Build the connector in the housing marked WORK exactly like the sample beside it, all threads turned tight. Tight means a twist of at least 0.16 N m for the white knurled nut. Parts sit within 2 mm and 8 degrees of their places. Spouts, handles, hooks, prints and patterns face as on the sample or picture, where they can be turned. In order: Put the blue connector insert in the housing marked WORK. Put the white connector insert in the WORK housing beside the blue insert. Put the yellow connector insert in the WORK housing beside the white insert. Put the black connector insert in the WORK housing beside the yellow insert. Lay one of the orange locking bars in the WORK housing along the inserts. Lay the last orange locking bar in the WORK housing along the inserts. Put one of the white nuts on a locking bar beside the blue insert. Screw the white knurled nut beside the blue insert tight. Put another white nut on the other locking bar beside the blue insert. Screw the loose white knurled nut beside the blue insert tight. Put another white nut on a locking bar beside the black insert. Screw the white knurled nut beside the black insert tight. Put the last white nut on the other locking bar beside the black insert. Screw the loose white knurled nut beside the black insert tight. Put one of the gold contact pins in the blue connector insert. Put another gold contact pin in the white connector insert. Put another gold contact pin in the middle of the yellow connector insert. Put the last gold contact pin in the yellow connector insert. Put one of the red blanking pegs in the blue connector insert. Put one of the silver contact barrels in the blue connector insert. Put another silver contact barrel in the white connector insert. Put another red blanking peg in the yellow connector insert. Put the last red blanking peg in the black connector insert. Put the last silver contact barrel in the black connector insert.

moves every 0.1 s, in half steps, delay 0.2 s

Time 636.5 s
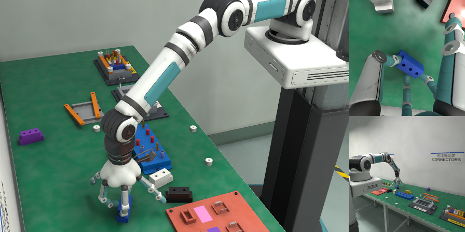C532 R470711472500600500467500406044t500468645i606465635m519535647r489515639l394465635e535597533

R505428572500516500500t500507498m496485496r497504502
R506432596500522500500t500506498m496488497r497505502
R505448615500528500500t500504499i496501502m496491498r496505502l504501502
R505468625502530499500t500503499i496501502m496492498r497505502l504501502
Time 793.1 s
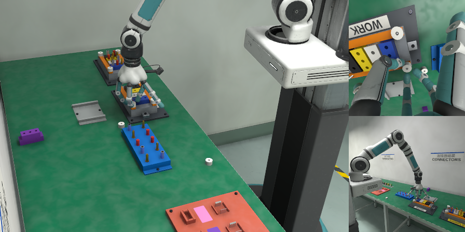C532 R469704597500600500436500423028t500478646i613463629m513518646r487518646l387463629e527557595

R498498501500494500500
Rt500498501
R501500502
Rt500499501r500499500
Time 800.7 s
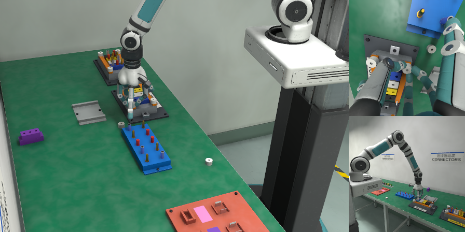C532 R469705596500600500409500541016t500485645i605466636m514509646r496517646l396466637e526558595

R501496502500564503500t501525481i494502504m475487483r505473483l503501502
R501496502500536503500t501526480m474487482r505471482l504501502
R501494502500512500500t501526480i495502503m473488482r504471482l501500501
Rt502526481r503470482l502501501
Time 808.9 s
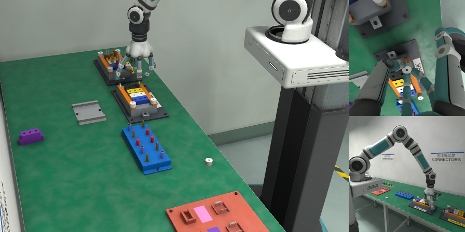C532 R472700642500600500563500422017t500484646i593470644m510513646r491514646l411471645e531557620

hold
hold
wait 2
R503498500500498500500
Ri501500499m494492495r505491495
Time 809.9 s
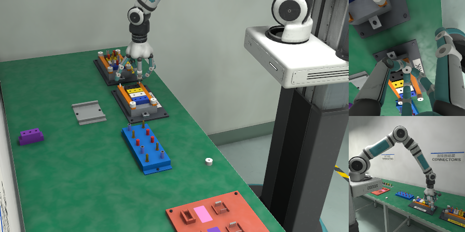C532 R472701642500600500563500422017t500484646i593470644m510514646r490513646l411471645e531558620

R502512499
R502510499
R502506499
hold
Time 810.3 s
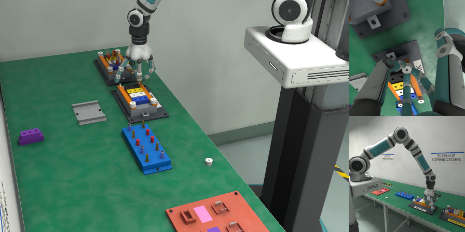C532 R472703642500600500563500422017t500484646i592471644m510514646r490513646l411471645e530559620

hold
R503498500
hold
hold
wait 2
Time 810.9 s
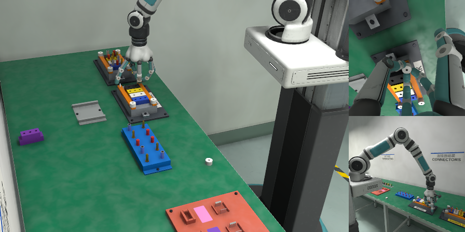C532 R472704642500600500563500422017t500484646i591471645m510514646r490513646l411471645e529560620

hold
R502498499
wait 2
R503498498500498500500t500506497i499500500m497495497r503495497
R503498498500494500500t500501500i499500500m500499500r500499500
R502498499500492500500t500499500i501500500m500501500r500501500
R502498499500492500500i501500500m500501500r500501500
R503498500500488500500t500500499m501501500r499501500
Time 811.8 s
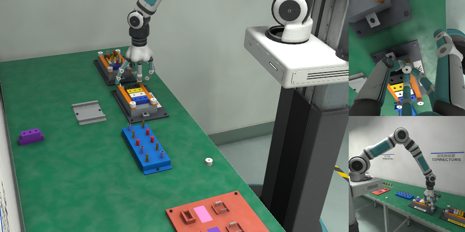C532 R472704642500600500565500424019t500482646i590471645m510514646r490514646l411471645e529560620

R503498500501484502500t500499500m501501500
R502498499501472502500t500498500m502502500r498502500
R502498499500462500500t500498499
R503498500500472500500t500499500i504499498r499502500l496499498
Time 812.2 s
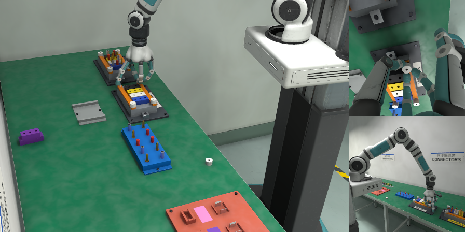C532 R472704642500600500573500432022t500481646i592471645m511515646r489515647l411471645e530560620

hold
Rt500499501i510496493l488496493
Rt500499500i510496493m500501500l488496493
Rt500501500i517494487m499499500r501499500l481494486
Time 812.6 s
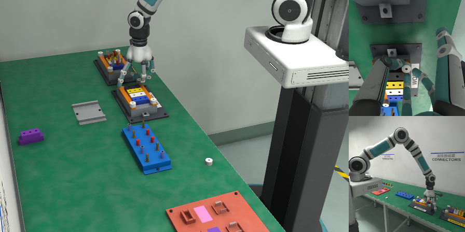C532 R472704642500600500583500445026t500480646i595470643m512517646r488517647l408470644e530560620

R500498500500504500500t500504500m498497500r503496500
R500498500500508500500
R502498499500514500500t500504500m497496500r503496500
R502498499500522500500t500499500m497496500r501498500
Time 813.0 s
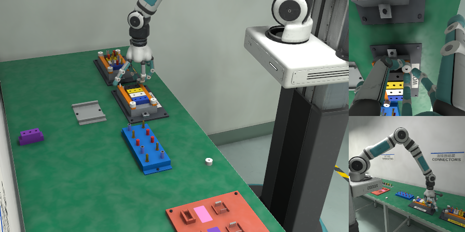C532 R472704642500600500582500443022t500481646i611464631m511516646r489515647l390464631e530560620

R502500499500542500500t500501499m500500499
R502500499500564500500t500505497i499500501m498497497r503496497l501500501
R502498499500584500500t500510495i496501503m496495496r504493495l503501503
R503498500500598500500t500512494i493502506m494493495r505491494l506502505
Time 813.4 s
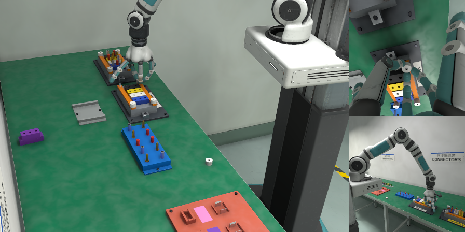C532 R472704642500600500565500424019t500481647i613463629m511514647r490514647l388464629e529560620

R503498500500602500500i494502505m494494496r504492495l506502505
R503498500500604500500t500510495i494502505l506502505
R503498500500604500500i494502505r505491495l506502505
R502498499500604500500i494502505l506502504
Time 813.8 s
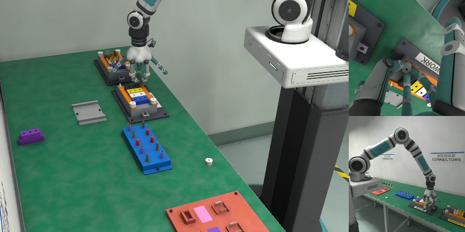C532 R472704642500600500497500400017t500483646i606465635m510513646r491513646l393465634e529560620

R502498499500604500500i494502504l506502504
R504496499500604500500i497501502l506502504
R504496499500602500500l507502504
R502498499500602500500i498501501l507502504
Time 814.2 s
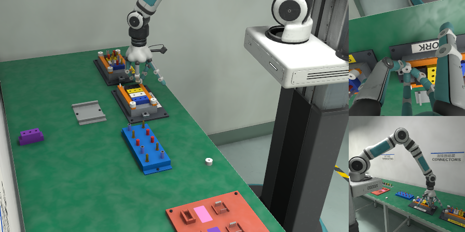C532 R472704642500600500427500432017t500483646i599468640m510514646r491514646l400467639e529560620

R502498499500604500500m496493496l507502504
R504498499500604500500
R504498499500604500500i497501502l504502502
R503498498500604500500i496501502
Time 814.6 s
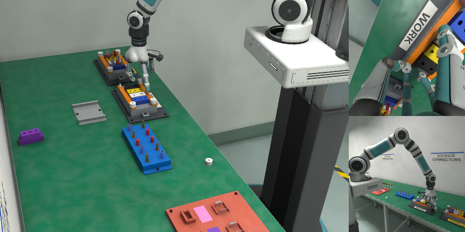C532 R472704642500600500400500504017t500484646i597469642m510514646r491514647l408470644e529560620

R503496498500604500500
R503496498500604500500
R502498499500602500500i498501501m495493496r504490494
R502498499500602500500
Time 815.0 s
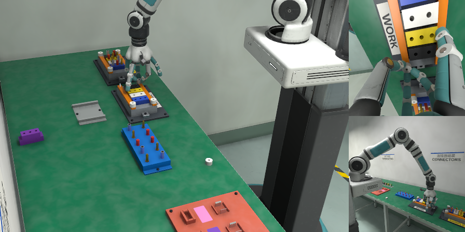C532 R472704642500600500433500574017t500484646i593470644m510514646r491514647l411471645e529560620

R503496498500604500500
R503496498500604500500i498501501r504490495
R502498499500604500500
R502498499501604502500
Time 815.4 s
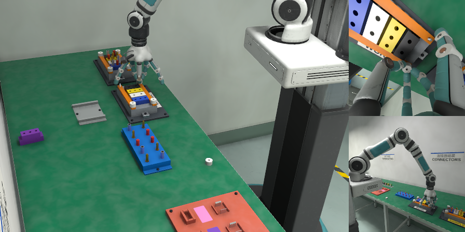C532 R472704642500600500505500600017t500484646i592470644m510514646r491514646l411471645e529560620

R503496498501604502500
R503496498500604500500
R502498499500604500500
R502498499500602500500
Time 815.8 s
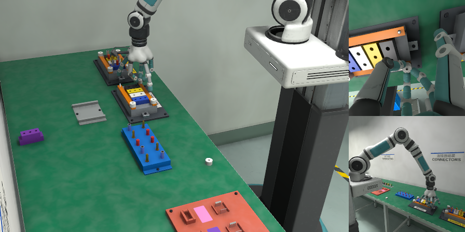C532 R472704642500600500574500567017t500483646i590471645m510514646r491514646l411471645e529560620

R502496499500592500500
R502496499500576500500
R502496499500548500500
R502496499500520500500
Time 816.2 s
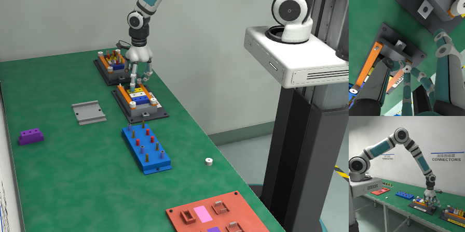C532 R472704642500600500600500501017t500483646i590471645m510513646r491513646l411471645e529560620

hold
hold
hold
hold
hold
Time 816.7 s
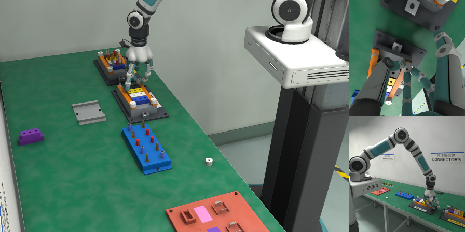C532 R472704642500600500599500486017t500483646i590471645m510513646r491513646l411471645e529560620

hold
R502494499501496502500t500507497i499500500m495496497r503493497
R502494499501494502500t500502499m499499499r501498499
R502494499500492500500t500499500i501500500m501500500r500501500
R502496499500492500500i501500500m501500500
R502496499500488500500t500499499m501500499r499501499
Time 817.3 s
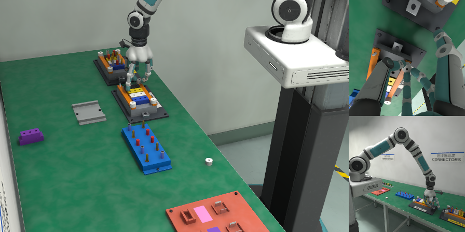C532 R472704642500600500599500488018t500483646i589471645m510514646r491514647l411471645e529560620

R502496499500482500500m501501499
R502498499500460500500t500497500m502502500r498502500
R503498500500436500500t500498500
R503498500500416500500i505498497r498503500l494498497
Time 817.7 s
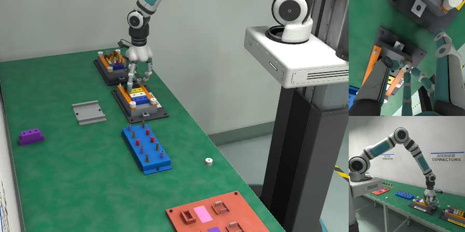C532 R472704642500600500600500498021t500481646i591471645m511515646r490515646l411471645e530560620

R503498500500404500500t500499500i512496493m500501500l487496493
R502498499500398500500i516494489m500501500l487495492
R502498499500396500500i515495489l487496492
R503498500500396500500i510496492l489496491
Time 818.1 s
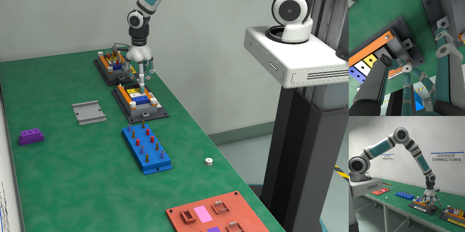C532 R472704642500600500584500555026t500479646i595469643m513517646r488518646l406470643e530560620

R503498500500396500500i507498494l490497492
R503498500500398500500i504499496
R502498499500398500500
R502498499500396500500
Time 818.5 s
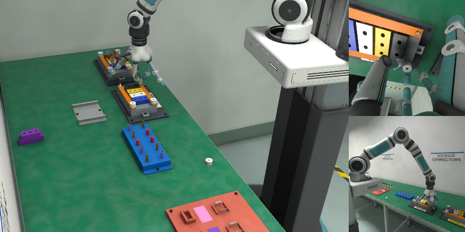C532 R472704642500600500519500598027t500478646i610464632m513517646r487518646l392465634e530560620

R502498499500396500500i501499499l496499496
R503498500500398500500
R503498500500398500500
R502498499500396500500
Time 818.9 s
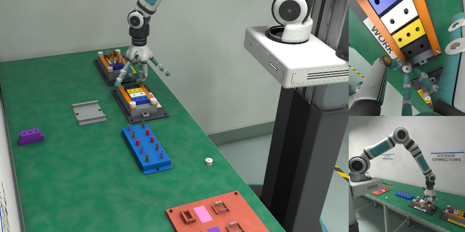C532 R472704642500600500444500583027t500478646i612464629m513517646r487518646l390464632e530560620

R500498500500396500500
R500500500500396500500
R503500500500398500500
R503498500500398500500
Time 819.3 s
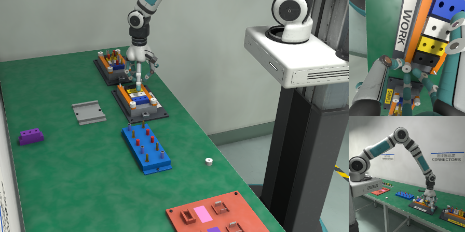C532 R472704642500600500402500519027t500478646i612463629m513517646r487518646l389465631e530560620

R502496499500396500500
R502498499500396500500
R502498499500396500500
R503498500501398502500
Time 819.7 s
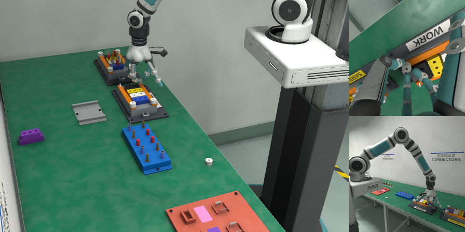C532 R472704642500600500417500444027t500478646i612463629m513517646r487518646l389465631e530560620

R503498500501398502500
R503498500500396500500
R502498499500396500500
R502498499500398500500
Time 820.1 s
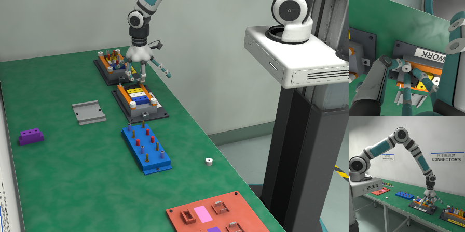C532 R472704642500600500481500402027t500478646i612463629m513517646r487518646l389465631e530560620

R502498499500398500500
R502498499501408502500
R503500500501424502500
R503500500500452500500
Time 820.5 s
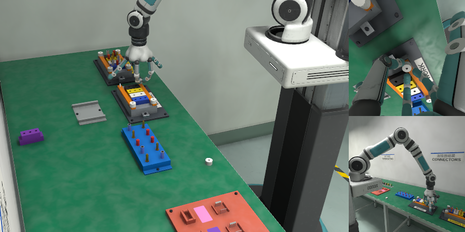C532 R472704642500600500556500417027t500478646i612463629m513517646r487518646l389465631e529560620

R502498499500480500500
R502498499
hold
hold
